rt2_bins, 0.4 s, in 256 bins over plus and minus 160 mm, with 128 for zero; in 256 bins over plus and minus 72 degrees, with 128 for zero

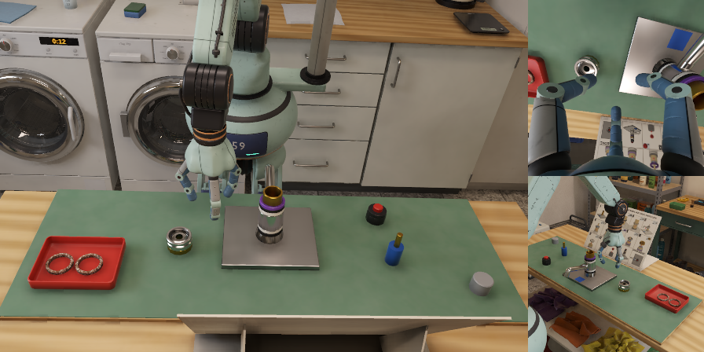R 453 -58 135, -1 0 -100, 32 95 0, 64, tips 0 -40 146, 35 20 147, -35 20 147. Base. Camera 1175 -7 764, -79 5 -62, 3 100 5

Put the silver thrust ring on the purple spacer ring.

0 135 84 95 128 128 113 140 128 128 128 128 128 128 128 128 128 128 128 128
